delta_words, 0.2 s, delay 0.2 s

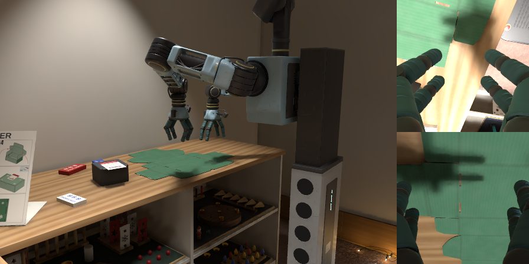R 71 335 1704, 1 100 0, -66 0 -75, 112, tips 19 -66 131, 19 66 131, -19 66 131, -19 -66 131. L -84 296 1477, -1 100 1, 87 1 -49, 47, tips 19 32 131, 19 -31 131, -19 -31 131, -19 31 131. Base. Camera 1230, 0 18 98, 100 0 0

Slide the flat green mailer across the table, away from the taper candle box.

R left 36 down 41 near 16 cw 1 L left 7 down 25 away 7 tipaway 8 cw 27 tipleft 3 open 3t500501500i500499500m500499500r500501500
